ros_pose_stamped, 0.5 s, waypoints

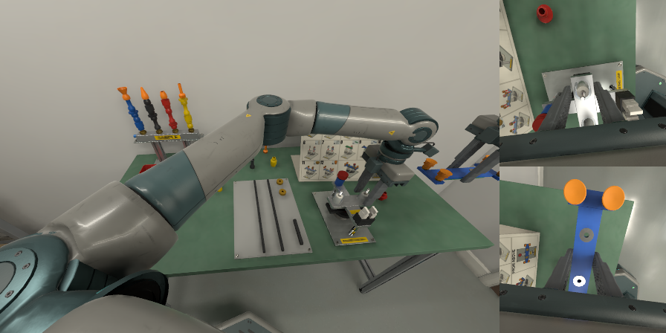R 767 -388 197, 0 0 -100, -86 -50 0, 37. L 627 -149 114, 0 0 -100, -86 -51 0, 45. Base. Head 26 42. Camera 133 34 578, 66 33 -67, 44 -90 0
right_pose: {position: {x: 0.7674, y: -0.3881, z: 0.1969}, orientation: {x: -0.867, y: 0.499, z: -0.001, w: 0.001}}
right_gripper: {position: 0.0375}
left_pose: {position: {x: 0.6269, y: -0.1488, z: 0.1143}, orientation: {x: 0.868, y: -0.497, z: 0.001, w: 0.000}}
left_gripper: {position: 0.0449}
base: {forward: 0.0000, left: 0.0000, turn_left: 0.000}
head: {pan: 0.453, tilt: 0.733}

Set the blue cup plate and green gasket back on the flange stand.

right_pose: {position: {x: 0.7367, y: -0.3370, z: 0.1973}, orientation: {x: -0.867, y: 0.499, z: -0.002, w: 0.001}}
right_gripper: {position: 0.0255}
left_pose: {position: {x: 0.6253, y: -0.1411, z: 0.1707}, orientation: {x: 0.870, y: -0.493, z: 0.001, w: 0.000}}
